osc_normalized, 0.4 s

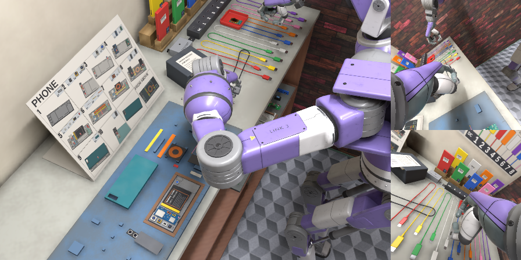R 428 -354 118, 4 0 -100, 100 -9 4, 6, tips 18 31 107, 18 62 108, 7 44 74, -10 40 66. L 412 67 122, 0 3 -100, 1 100 3, 0, tips 33 -78 94, 29 -109 121, 5 -40 64, -10 -38 59. Base. Camera 100 882 1057, 29 -56 -78, -89 -45 0

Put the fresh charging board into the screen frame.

[-0.110, 0.482, 0.017, 0.000, 0.000, 0.000, 0.87, 0.000, 0.000, 0.000, 0.000, 0.000, 0.000, 0.000, 0.000, 0.000, 0.000, 0.000, 0.000, 0.000, 0.000, 0.000, 0.000, 0.000, 0.000, 1.00, 0.000, 0.000, 0.000, 0.000, 0.000, 0.000, 0.000, 0.000, 0.000, 0.000, 0.000, 0.000, 0.000, 0.000, 0.000]
